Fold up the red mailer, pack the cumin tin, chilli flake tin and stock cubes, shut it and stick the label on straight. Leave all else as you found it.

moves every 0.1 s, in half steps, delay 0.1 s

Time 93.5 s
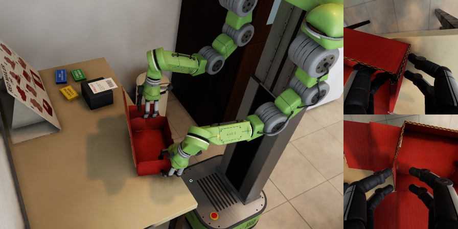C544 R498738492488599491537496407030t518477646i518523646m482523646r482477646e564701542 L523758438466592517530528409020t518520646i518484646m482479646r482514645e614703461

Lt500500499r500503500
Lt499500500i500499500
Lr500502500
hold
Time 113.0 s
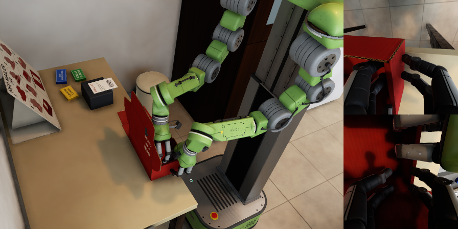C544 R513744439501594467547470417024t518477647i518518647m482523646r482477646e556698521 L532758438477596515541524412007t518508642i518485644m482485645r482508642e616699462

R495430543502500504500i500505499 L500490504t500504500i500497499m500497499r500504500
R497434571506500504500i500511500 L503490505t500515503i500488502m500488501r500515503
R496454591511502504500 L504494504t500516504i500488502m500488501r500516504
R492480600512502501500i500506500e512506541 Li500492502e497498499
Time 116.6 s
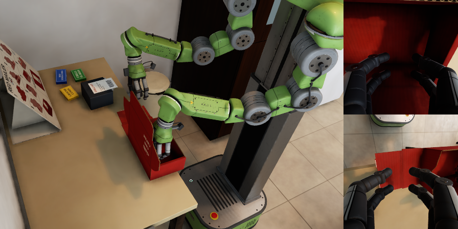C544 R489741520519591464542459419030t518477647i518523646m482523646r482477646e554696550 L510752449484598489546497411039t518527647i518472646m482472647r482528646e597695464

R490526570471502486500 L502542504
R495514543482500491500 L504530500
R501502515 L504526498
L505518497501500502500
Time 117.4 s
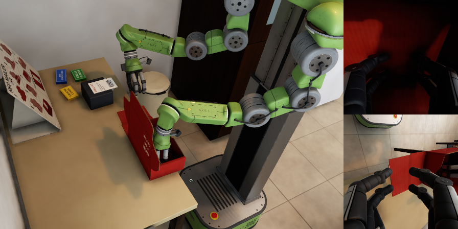C544 R487745531526582449537442427030t518477647i518523646m482523646r482477646e548695556 L509761450482598490545499411038t518527646i518473645m482472647r482528646e597698464

Li500498503
hold
R503500496 Li500497503
Lt501501501
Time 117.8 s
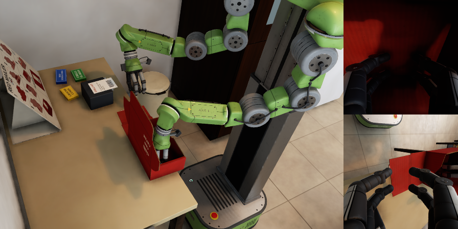C544 R487745531526582449537442427030t518477647i518523646m482523646r482477646e548695556 L509761450482598490545499411038t518528646i518474646m482472647r482528646e597698464

Li500496503
hold
Li500496503
R504508504487504496500 Li500495503
R512524519462514486500
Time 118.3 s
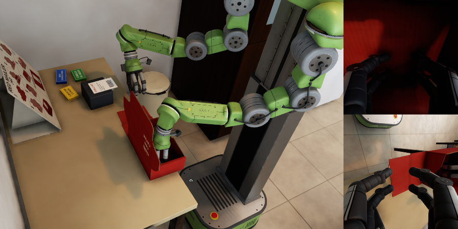C544 R488746531526581448537442428030t518477647i518523646m482523646r482477646e548695556 L509761450482598490545499411038t519528647i518473646m482472647r482528646e597698464

R517538530445520478500
R518546531439522477500 Lt500502500i500495503
R520558521445520480500
R520574508459516485500 Lt499502500i500494503
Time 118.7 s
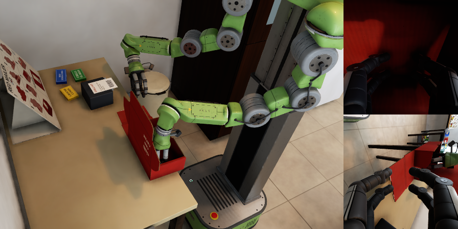C544 R491753536527550418517413453030t518477647i518523646m482523646r482477646e544697564 L509761450482598490545500411039t519528647i518474646m482472647r482528646e597698464

R522566487475510490500 Li500493503
R522532469 Lt499500500
R523506457500502500500 Lt500499500i500492503
R524496454
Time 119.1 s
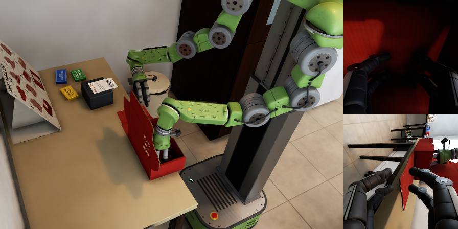C544 R495763532525534409509406467030t518477647i518523646m482523646r482477646e541702568 L509761450482598491545500411039t518529647i518474646m482472647r482528646e598698464

R522484462504496509500e548516471 Li500492503e501504502
R513462480512488525500e554508473 Lt500499500i500492503
R509444491522482531500
R511438490528478529500
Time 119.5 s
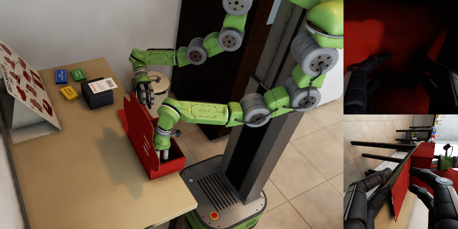C544 R499758526525543413521410462030t518477647i518523646m482523646r482477647e551704562 L510761450482598491545500411039t518528647i518473646m482472647r482528646e597697464

R509438482533476522500
R503436470538476514500 Li500491503
R495438458542482513500
R490438445543488514500
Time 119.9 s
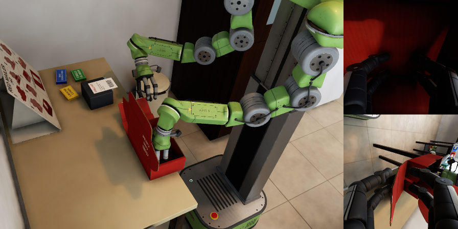C544 R501745523529568432542428445030t518477647i518523646m482523646r482476647e558700556 L510761450482598490545500411039t518528647i518473646m482472647r482528646e597697464

R489442434543494514500
R493448428543502514500
R497454423541510515500r500502499 Li500491503
R503460420541514515500r500503499 Li500490503
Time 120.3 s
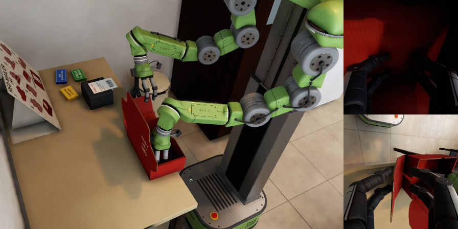C544 R499734509521589459549454426030t518477647i518523646m482523646r482476647e559695550 L510761450482598490545500411039t518528647i518473646m482472647r482528646e597697464

R509470420541514515500
R515476419542510517500
R514486420538506519500e492470448 Le504508503
R505498420531502518500r500502500
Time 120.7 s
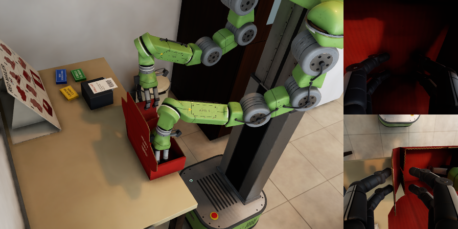C544 R500729493507599487545486412030t518477647i518523646m482523646r482477646e558691542 L510761450482598490545500411039t518528647i518472646m482472647r482528646e597697464

R495496445519500511500
R487480488509500504500t500500499
R484464521
R483458533
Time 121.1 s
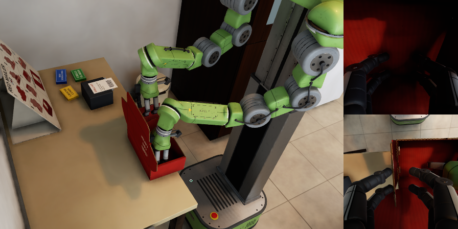C544 R499726486500600501545501411030t518477647i518523646m482523646r482478646e555686533 L510761450482598491545500411040t518528647i518472646m482472647r482528646e598697464

R488466526r500501500e499470512 Le503508501
R496484513r500499500
hold
hold
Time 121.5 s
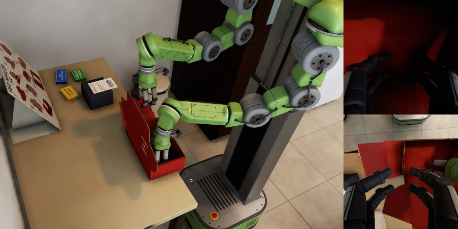C544 R497720490500600500545500411030t518477646i518523646m482523646r482478646e555680535 L510761450482598491545500411040t518528647i518472646m482472647r482528646e598698464

hold
R478514531486500494500t500494500i500506500m500506500r500493500
R456528564472500485500t500490500i500510500m500510500r500490500
R449534581466500481500r500491500
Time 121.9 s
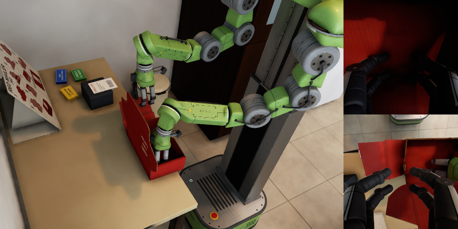C544 R494722494503600494545493411036t518474646i518526646m482525646r482474647e554681536 L510761450481598491545500411040t518528647i518471647m482472647r482528646e598698464

R449534581465500484500
R453534581468500485500
R459534583470500484500m500501500
R470532584471500487500
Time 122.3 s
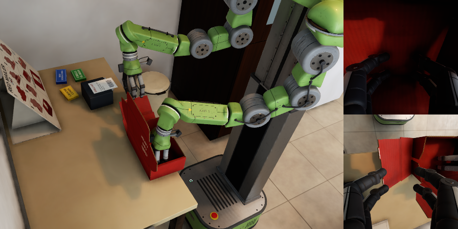C544 R484729511516594469543465417050t518467646i518533646m482532646r482467647e549685545 L510761450482598491545500411039t518528647i518472646m482472647r482528646e598698464

R482536585474500488500
R494554568479500490500
R502574544485500492500e489538523 Le503504501
R510588520490500494500
